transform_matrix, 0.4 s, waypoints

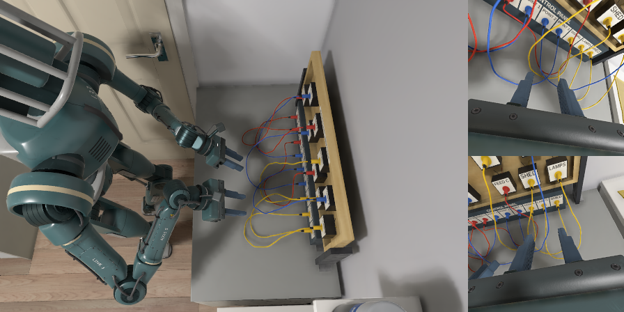R 503 -184 234, 80 1 -60, 1 -100 -1, 40. L 502 2 122, 80 -23 -56, -1 -93 37, 40. Base. Camera 499 -473 1173, -1 43 -90, 100 -3 -3
right matrix: 0.600 0.010 0.800 0.503 -0.003 -1.000 0.015 -0.184 0.800 -0.011 -0.600 0.234; gripper: 0.040
left matrix: 0.602 -0.010 0.799 0.502 0.292 -0.928 -0.231 0.002 0.744 0.372 -0.556 0.122; gripper: 0.040
base: 0.000 0.000 0.000

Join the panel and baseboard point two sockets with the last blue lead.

done
